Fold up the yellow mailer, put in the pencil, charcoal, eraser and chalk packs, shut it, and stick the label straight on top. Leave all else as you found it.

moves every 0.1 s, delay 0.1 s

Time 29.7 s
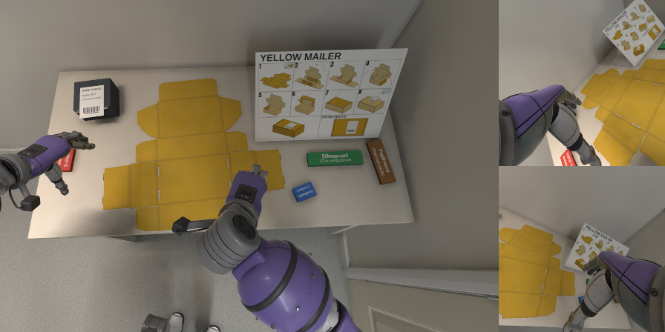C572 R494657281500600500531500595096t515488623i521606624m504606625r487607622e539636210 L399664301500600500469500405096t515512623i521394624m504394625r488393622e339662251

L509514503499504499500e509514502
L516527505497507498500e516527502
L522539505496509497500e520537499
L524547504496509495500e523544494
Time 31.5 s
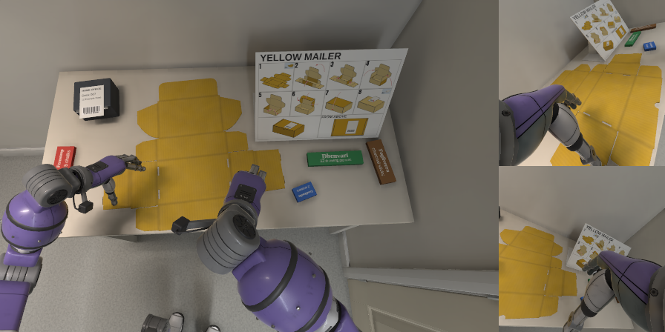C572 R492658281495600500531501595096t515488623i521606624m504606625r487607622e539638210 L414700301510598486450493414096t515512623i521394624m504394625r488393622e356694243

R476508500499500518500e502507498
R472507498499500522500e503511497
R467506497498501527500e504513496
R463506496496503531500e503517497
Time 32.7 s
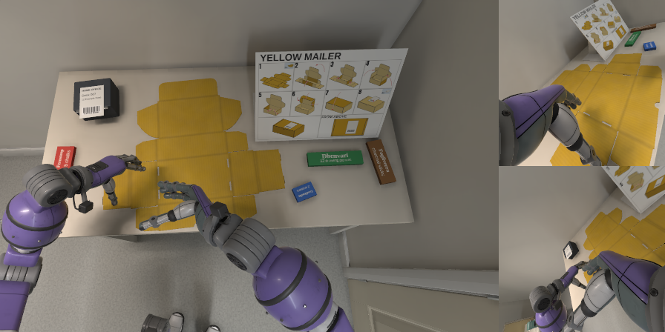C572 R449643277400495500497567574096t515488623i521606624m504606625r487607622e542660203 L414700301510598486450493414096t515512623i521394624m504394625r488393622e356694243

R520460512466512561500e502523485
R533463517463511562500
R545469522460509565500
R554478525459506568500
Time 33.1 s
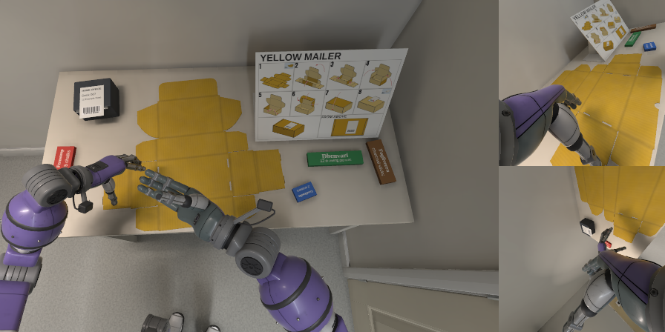C572 R461624284441428537441569542096t515488623i521606624m504606625r487607622e542669197 L414700301510598486450493414096t515512623i521394624m504394625r488393622e356694242

R560489526459504571500
R561502525460502572500
R559516524462501573500
R550528522465501569500e494514499
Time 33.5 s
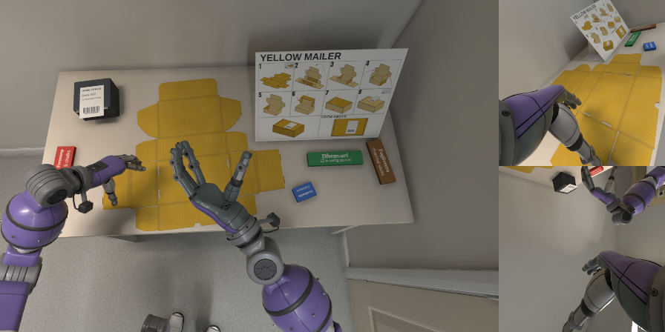C572 R489622296520445581402498522096t515488623i521606624m504606625r487607622e541676193 L414700301510598486450493414096t515512623i521394624m504394625r488393622e356694242

R540538520466502562500e495509501
R529544517468502552500e495508503
R517550513470501542500e493508504
R507552509470500535500e493507504
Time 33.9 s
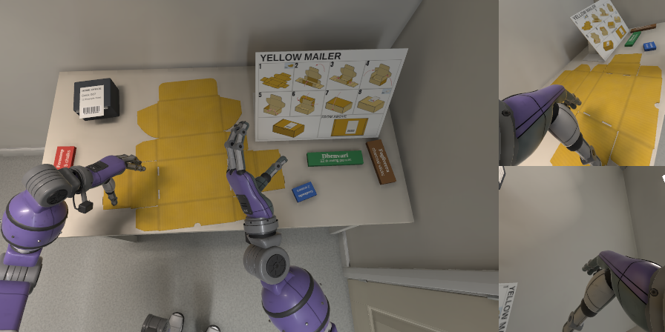C572 R506642304539518590434438541096t515488623i521606624m504606625r487607622e539680194 L414700301510598486450492414096t515512623i521394624m504394625r488393622e356694243

R499550504471499528500e493506504
R493550499472496523500e494506504
R489546495473495520500e495506504
R486543490472494520500e494506504
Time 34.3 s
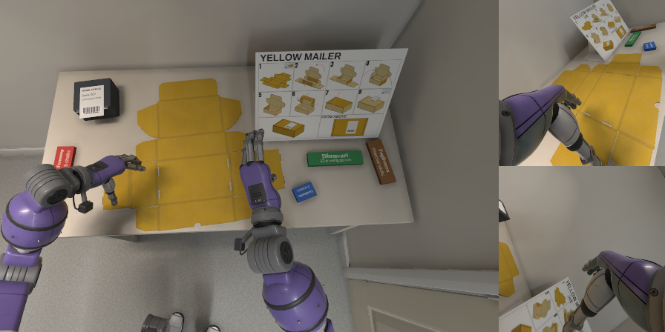C572 R504665305520566573458439567096t515488623i521606624m504606625r487607622e536683196 L414700301510598486450492414096t515512623i521394624m504394625r488393622e356694243

R487539486473494519500e494505503
R492537481472495518500e495506501
R502536476471498516500e495507500
R514529476474501511500e496507499
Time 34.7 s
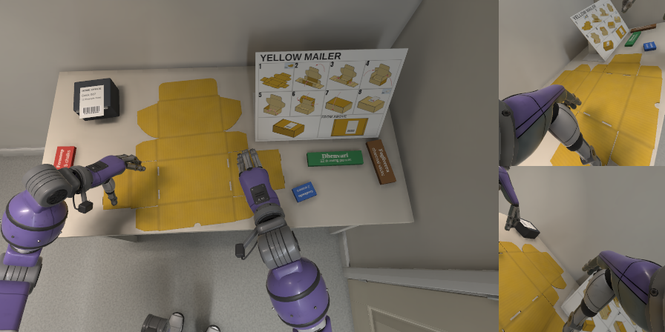C572 R499684297493591540467460585096t515488623i521606624m504606625r487607622e534686196 L414700301510598486450493414096t515512623i521394624m504394625r488393622e356694243

R523524478478505507500e496506498
R529521480480508504500e497505498
R531517481483510502500e498504497
R529515482485510500500e499504497
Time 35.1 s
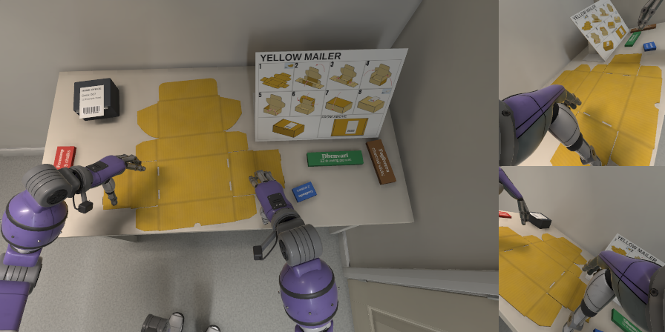C572 R509694286485598511477486596096t515488623i521606624m504606625r487607622e532688195 L414700301510598486450493414096t515512623i521394624m504394625r488393622e356694243

R527512483487509500500e500503498
R523510485489508500500e500502498
R517507489492506500500e500501498
R512506492494504499500e499501499
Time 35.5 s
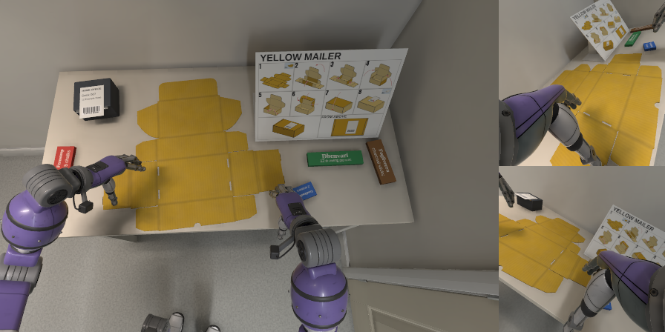C572 R519699278484599496490503599096t515488623i521606624m504606625r487607622e532689194 L414700301510598486450493414096t515512623i521394624m504394625r488393622e356694243

R507504494496503499500
R503501498
hold
R500500500
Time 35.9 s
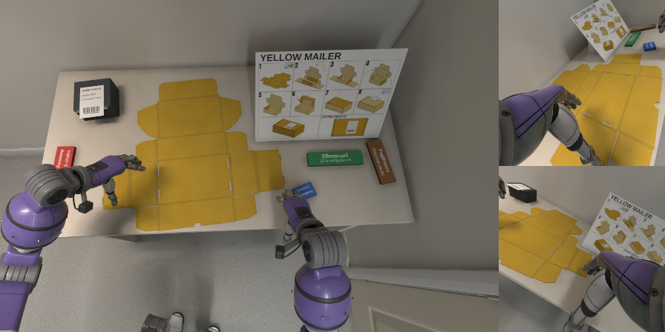C572 R522700276484598492493507599096t515488623i521606624m504606625r487607622e532689193 L414700301510598486450493414096t515512623i521394624m504394625r488393622e356694243

hold
hold
B502498504
B505492512
B510485523
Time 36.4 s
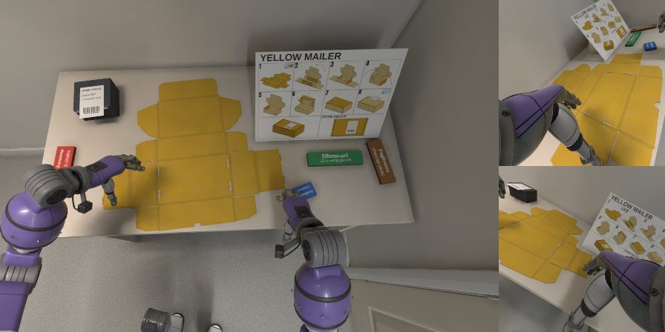C572 R521700278485599491492507599096t515488623i521606624m504606625r487607622e533689195 L413700301511598486452493413096t515512623i521394624m504394625r488393622e356694242

B515478534
B519473543
B522470549
B523468551
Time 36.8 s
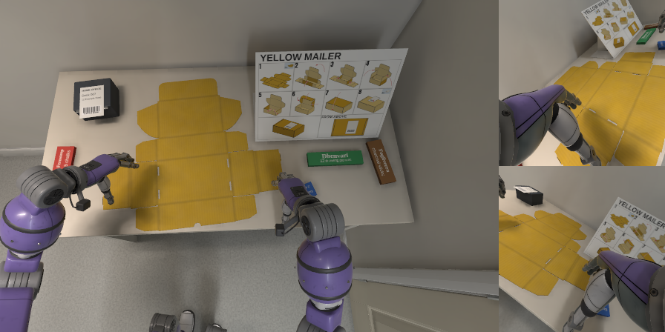C572 R519700293486598490480507598096t515488623i521606624m504606625r487607622e541689212 L409700303512598487462493408096t515512623i521394624m504394625r488393622e359694237

B523467551
B523468550
B521472546
B518476540
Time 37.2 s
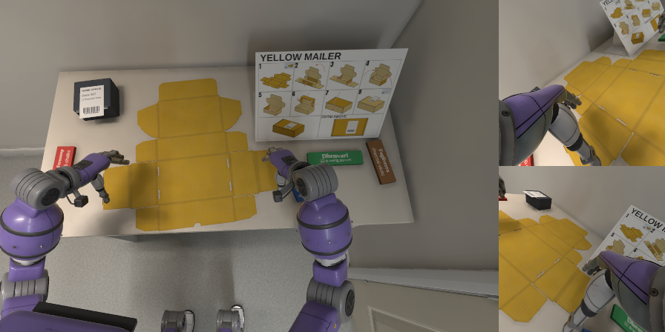C572 R514700311488598488466507594096t515488623i521606624m504606625r487607622e547689234 L404700304514598489476493403096t515512623i521394624m504394625r488393622e364694232

B513481531
B508488519
B504494509
hold
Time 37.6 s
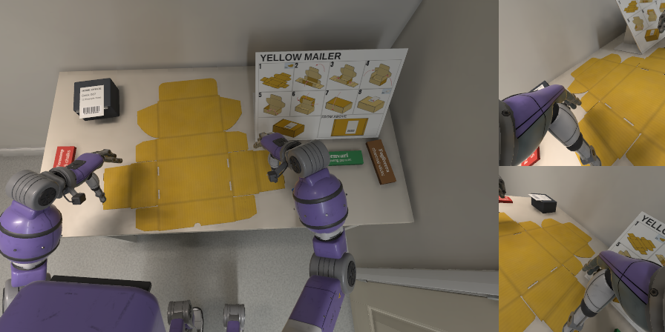C572 R511700318488598487460508591096t515488623i521606624m504606625r487607622e549689244 L401700305515598490483493402096t515512623i521394624m504394625r488393622e366694230

hold
hold
hold
hold
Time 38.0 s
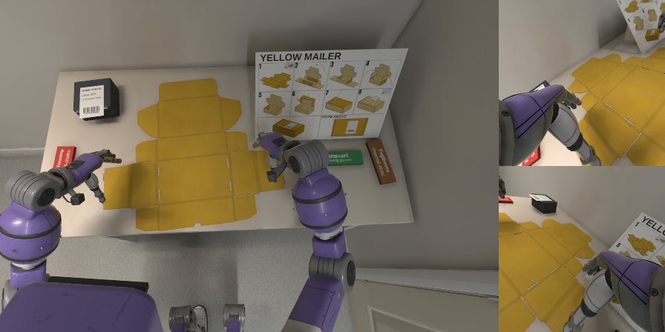C572 R510700318488598487460507591096t515488623i521606624m504606625r487607622e549689244 L401700305515598490483493402096t515512623i521394624m504394625r488393622e366694230

Lt503498501i500498499
Lt530479502i501490496m500493499r500498499
Lt555449491i503474485m500482496r499488496
Lt555422471i505467477m500469489r497480491
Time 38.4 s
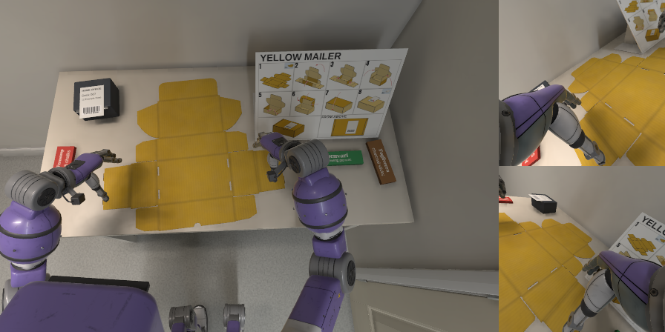C572 R511700318488598487460507591096t515488623i521606624m504606625r487607622e549689244 L401700305515598490483493402092t546493625i522385620m504386624r487389620e366694230

Lt521412454i505472477m500463480r495468480
Lt489432460i503483483m500476485
Li501492492m500488490r498486488
Lt485485492i501496495m500494494r499494494
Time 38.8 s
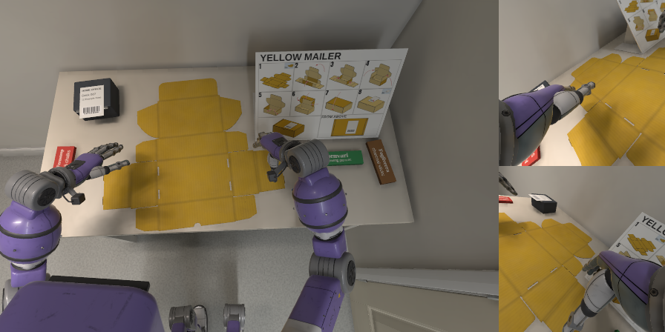C572 R511700318488598487460507591096t515488623i521606624m504606625r487607622e549689244 L401700305515598490483493402032t564402577i526359600m504351606r483358601e366694230

Lt491494497
Rt504502501i500502499
Rt530521502i501510496m500507499r500502499 Lr500499498
Rt555551491i503526485m500518496r499512496 Lr500498498
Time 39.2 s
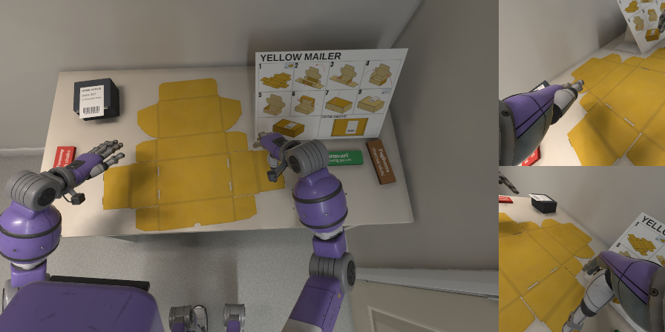C572 R511700318488598487460507591096t524492625i521607624m504608625r487607621e549689244 L401700305515598490483493402030t556396574i527357597m504347602r482355598e366694230

Rt555578471i505533477m500534487r497520491
Rt520588454i505528477m500533484r496532480 Lr500498498
Rt489568461i503517483m500522486r496524482
Ri501508492m501511491
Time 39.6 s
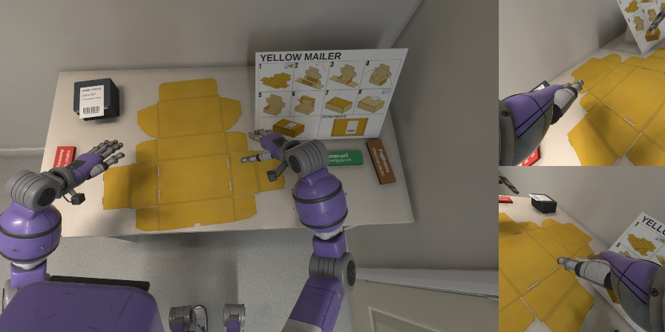C572 R511700318488598487460507591040t573588584i526639602m504646610r484639604e549689244 L401700305515598490483493402030t555396574i527357597m504347602r482354596e366694230

Rt485514492m501508492r499506494 Lr500500499
Rt491506497i500502497
R500509500m500503497r500502498 L500509500
R499529499 L499529499r500499498
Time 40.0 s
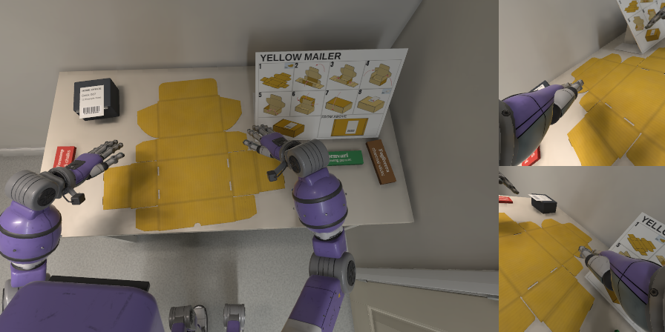C572 R511701318488598487460507591030t557603575i526643597m505653602r482645598e549690243 L401701305515598490483493402030t555396574i527357597m504347602r482356599e366695229

R498546498 L499545498
R498551498 L498551498
R499542499 L499542499
R500521499500500500500 L499522499r500497497
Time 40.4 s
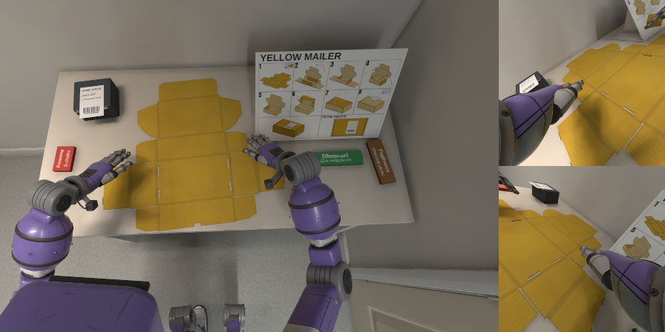C572 R510721318488598487460508591030t556604574i526644597m505653602r482645597e548697237 L400721304515598490483492402030t555396574i527357597m504347602r483357601e367701221

R501505500
Lr500497497
R500500500 Lr500498497
R500507500 L500507501
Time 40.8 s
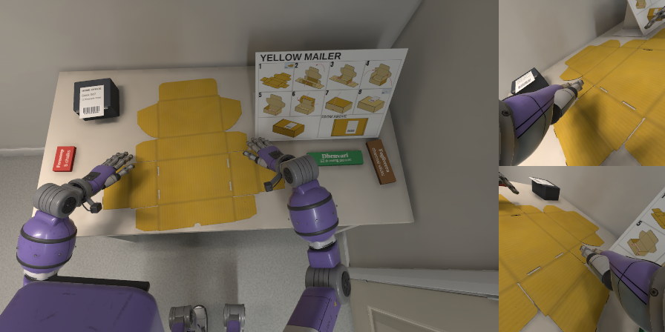C572 R510722318488598487460508591030t556604574i526644597m505653602r482645597e548697236 L400722304515598490483493402030t555396574i527357597m504347602r483355598e367702220

R500523500 L501523501
R500531500 L501531500r500499498
R500525500 L501524500r500499498
R500513500 L500513500
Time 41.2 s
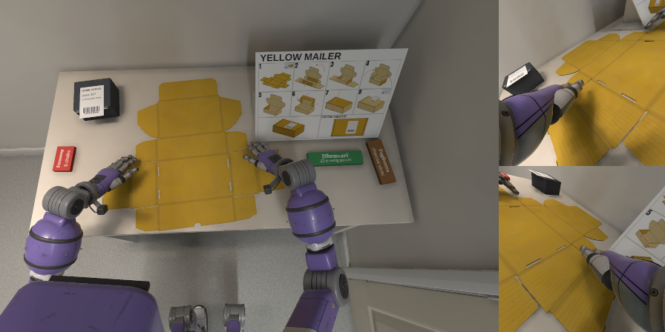C572 R510732318488598486459508591030t556604574i526644597m505654602r482645597e546700234 L401732304515598490483492402030t555396574i527357597m504347602r483357600e369704217

R500506500 Lr500499498
L500504499r499498497
Rm499498502 Lm500501501
L500503500r499498497
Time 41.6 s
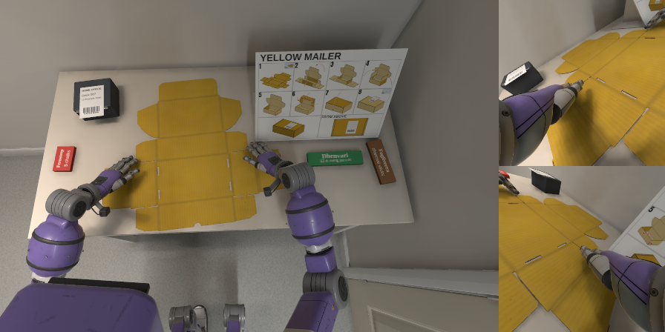C572 R510733318488599488460506591030t556604574i526644597m505655601r483645597e546701233 L401733304515599492483494402030t555396574i527357597m504346601r483356599e369705216

R499503498 L502503498
R496503493m498498503r499499501 L506503494m501501502r498499496
R494504486 L508503489m501502502
R494503478498501500500m500496505r500498502 L505503483m501503503r500502500
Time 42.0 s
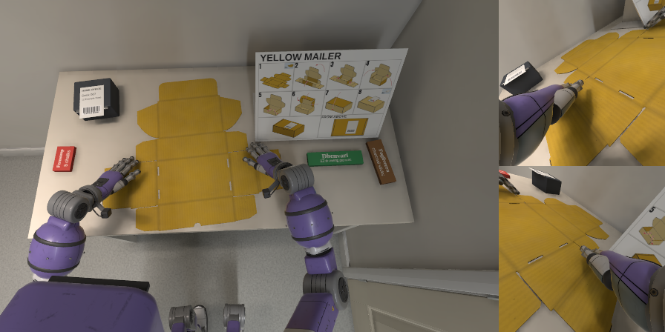C572 R509733315488599489460506591031t556604574i526644597m502656598r481646596e547702231 L402733302515599492483494402031t555396574i527357597m504344599r481355596e369705214

R495503473m501497504 L501502479498501500500m501502502r500499497
R496503470498501500500m502496504r501497503 L498502477498502500500m500504505r501500500
R496503469497501499500m502496505r501497503 L496502476498503500500
R496502468497502499500m502495506 L496501475m500505506r501499501
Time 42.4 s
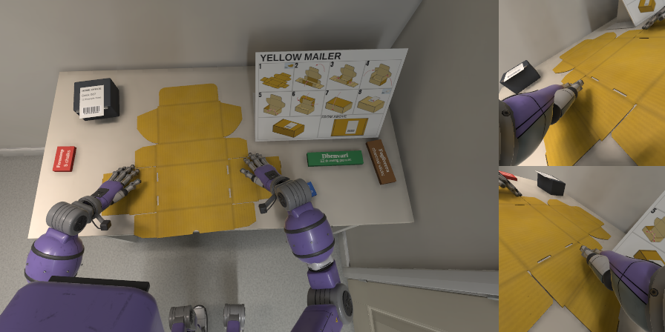C572 R507733304487599489462505592031t556604574i526644597m503656598r482646596e550704221 L402733293514599491481494402031t555396574i527357597m505343598r482354594e366705206

R496502468497502500500m502493508r501497504 L496501475498502500500m500506508r500501503
R496503468497502500500r501497504 L496502476498503500500m500507508
R496503467m501493507r501497504 L496502475
R496503467497501499500m501492508 L495502475498502500500m500506506
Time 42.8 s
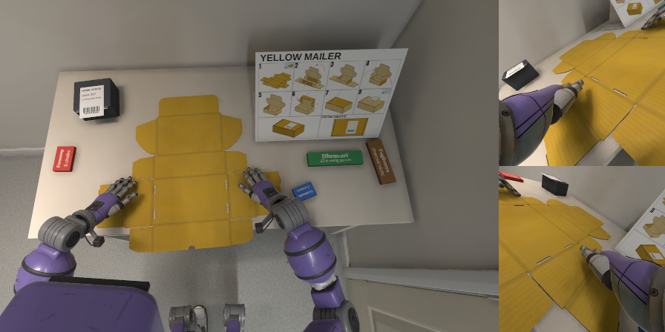C572 R505733291487599490465505594030t556604574i526644597m504655600r483645597e553706211 L400733283514599491478494403031t555396574i527357597m505345600r482354596e362704197

R496503468497502500500 L496502475498502500500m500507507r500502502
R496503469m501493508 L496502477497502500500m500507508e495496480
R497503474497501499500m501492508 L497502480497502500500m499507508r500502502
R498504480497500499500m501492508e500502487 L498503485r500502503
